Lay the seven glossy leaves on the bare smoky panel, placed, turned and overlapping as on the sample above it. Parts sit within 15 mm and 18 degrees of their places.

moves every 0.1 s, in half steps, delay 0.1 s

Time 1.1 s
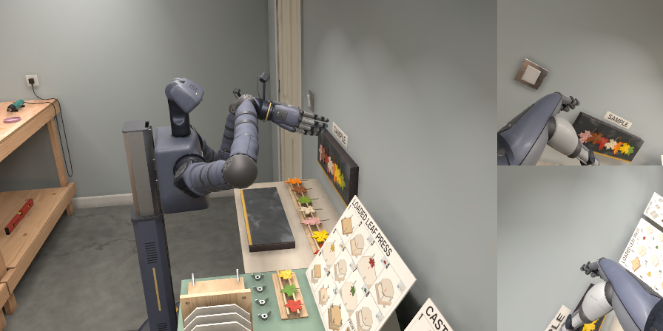C522 R545604611581532549550503414096t515488623i521606624m504606625r487607622l472604602e486618537 L521631728544521413412532464096t515512623i521394624m504394625r487393622l472396602e453706763

hold
R500498500 L500498500
R500490500e500490500 L500490500e500490500
R500480500e500480500 L500480500e500480500
R498470499e500470500 L498470499e498470499
R498462499e500462500 L498462499e498462499
R500456500e500456500 L500454500e502456501
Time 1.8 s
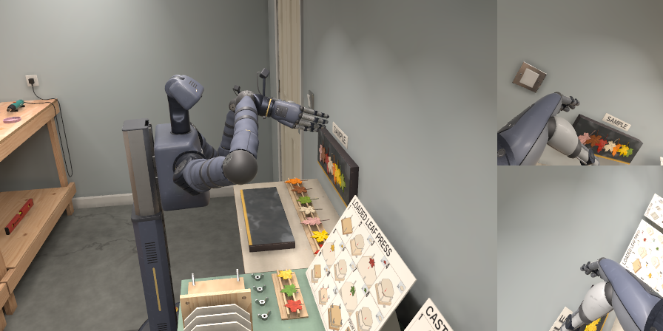C522 R545600611581532549550503414096t515488623i521606624m504606625r487607622l472604602e486614537 L521627728544521412412532464096t515512623i521394624m504394625r487393622l472396602e454702764

R500448500e499454502 L500448500e506450505
R500450500e499454502 L500450500e506452505
R500456500e500458500 L499458502e501458503
R500460500e500460500 L500460500e500460500
R500462500e500460500 L500462500e498462499
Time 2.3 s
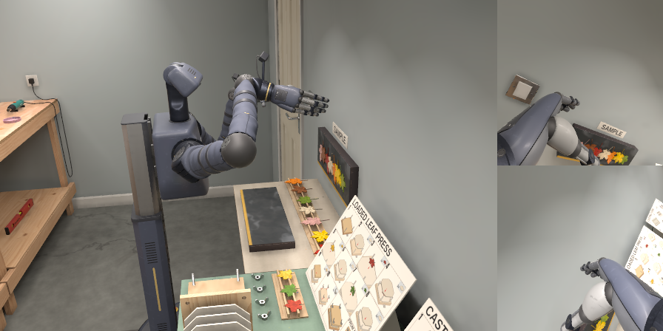C522 R545586611581532549550503414096t515488623i521606624m504606625r487607622l472604602e486600537 L521613728544521413412532464096t515512623i521394624m504394625r487393622l472396602e455687765

R500462500e500460500 L500460500e498460499
R500458500e500460500 L500458500e500458500
R498458499e500460500 L500460500e500460500
R498462499e500462500 L500462500e498462499
R500460500e500460500 L498460499e500460500
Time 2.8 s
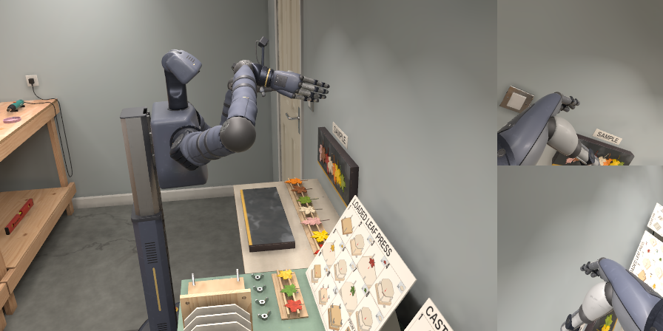C522 R545576611581532549550503414096t515488623i521606624m504606625r487607622l472604602e486591537 L521603728544521413412532464096t515512623i521394624m504394625r487393622l472396602e454678765

R500460500e500460500 L498460499e501462498
R500460500e500460500 L500460500e500460500
R500462500e500460500 L500462500e498460499
R500462500e500460500 L500460500e498460499
R500458500e500458500 L500456500e502458501
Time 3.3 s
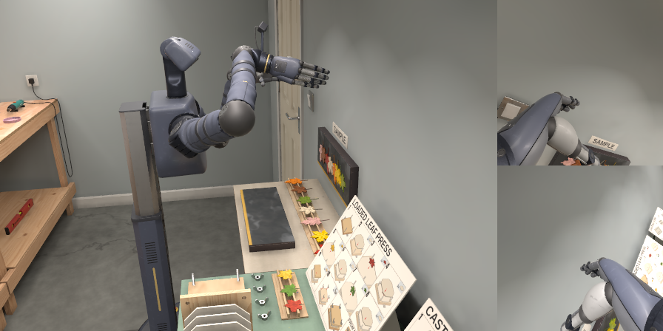C522 R545564611581532549550503414096t515488623i521606624m504606625r487607622l472604602e486578537 L521591728544521413412532464096t515512623i521394624m504394625r487393622l472396602e454665764

R500458500e500458500 L500458500e502458501
R499458502e500460500 L500460500e500460500
R499460502e502460501 L500460500e500462500
R500462500e500462500 L500462500e498462499
R500462500e500462500 L500462500e498462499
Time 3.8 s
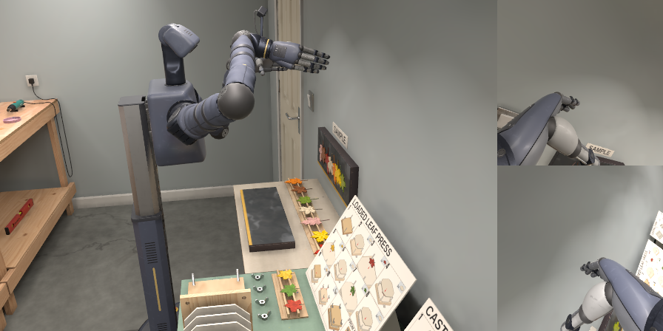C522 R545554611581532549550503414096t515488623i521606624m504606625r487607622l472604602e486569537 L521580728544521413412532464096t515512623i521394624m504394625r487393622l472396602e454656765

R498464499e500462500 L498462499e499464497
R498468499e499464497 L498468499e496468494
R500476500e499470497 L500478500e492476494
R500486500e501484498 L500486500e496486495
hold
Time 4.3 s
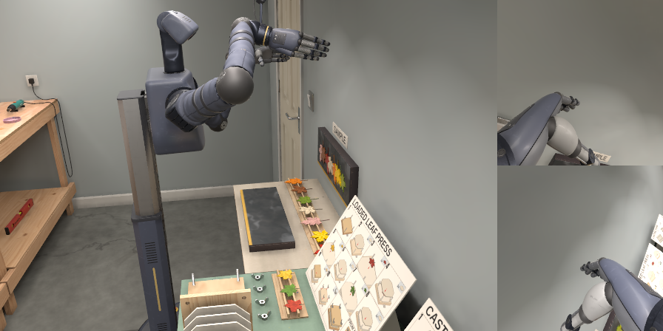C522 R545544611581532549551503414096t515488623i521606624m504606625r487607622l472604602e486558537 L521571728544521413412532464096t515512623i521394624m504394625r487393622l472396602e453646763

hold
hold
Ri499500500m500496500
Ri497500500m500476497r500484501l500495502
Ri496500500m501449480r500456492l502471507
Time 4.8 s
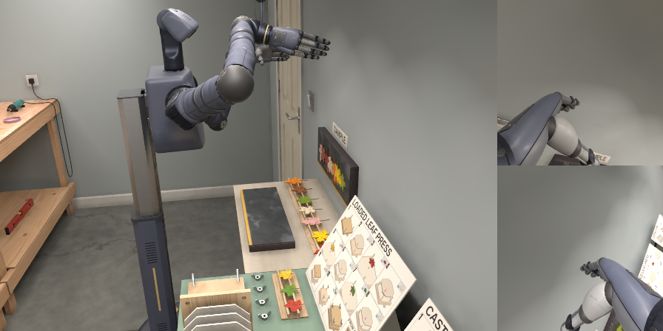C522 R545544611581532549550503414096t515488623i521606624m504604625r487606622l472604602e486558537 L521571728544521413412532464096t515512623i521394624m504394625r487393622l472396602e453646763

Ri495500500m502445456r502438465l506442491
Rm502465456r503451448l507441464
Rm501487472r503477457l505466455
R500500500r501496479l501493467
Rm500499495l500501486
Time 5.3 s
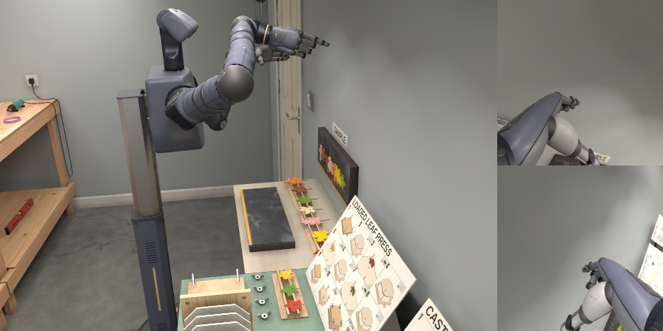C522 R545544611581532549550503414072t515488623i515605624m506545579r490540575l479538575e486558537 L521571728544521413412532464096t515512623i521394624m504394625r487393622l472396602e453646763

Rr500501496l501500495
Rt500502500i500496501m500500497l500499497
R501502498497498501500t500510502i500485502
R501506498493496501500t500513501i500483501r500500499l500500499
R503514495485492503500t500515501i500486501 L500500500
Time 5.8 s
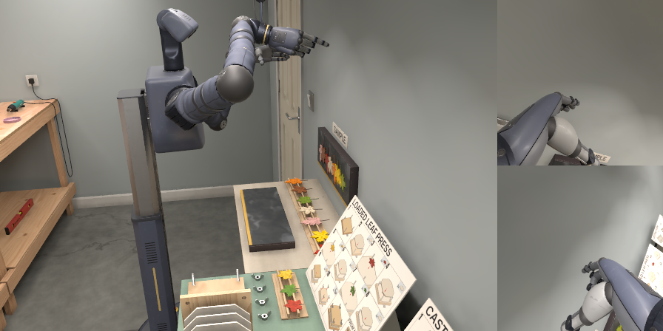C522 R545544611581533549551502414066t515491624i515600625m506544574r490540567l479539560e486559537 L521571728544521413412532464096t515512623i521394624m504394625r487393622l472396602e454646763

R503524490477488506500t500511500i500490500
R504536488468480506500t500511500i500495500
R506548485460474508500t500505500i500496500
R507564481451470508500t500504500
R510578480447466507500i500497500m500500499r500500499l500500499
